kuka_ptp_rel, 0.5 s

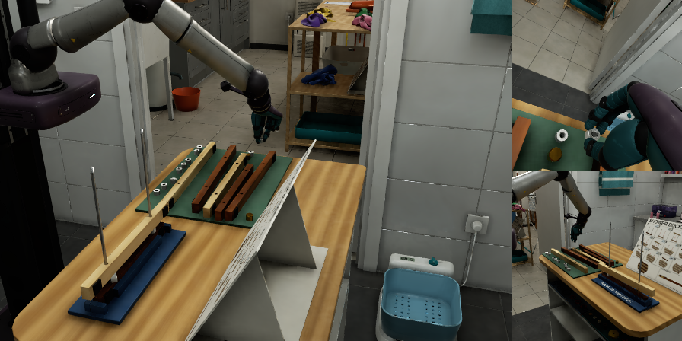R joints -2 68 24 67 22 40 -84, 600 274 72, -11 2 -99, 18 98 0, 9, tips 15 35 124, 24 57 125, 6 60 125, -10 41 57, -22 41 51. Torso joints 753. Base. Camera 1011 -1160 689, -26 86 -44, 96 28 0

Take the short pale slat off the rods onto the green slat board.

PTP_REL {A1 13.28, A2 -10.41, A3 1.06, A4 13.90, A5 4.81, A6 -5.06, A7 2.17}
GRIP(0.0)
SET_ring({ring_x -0.2, ring_y 1.9, ring_z -0.5})
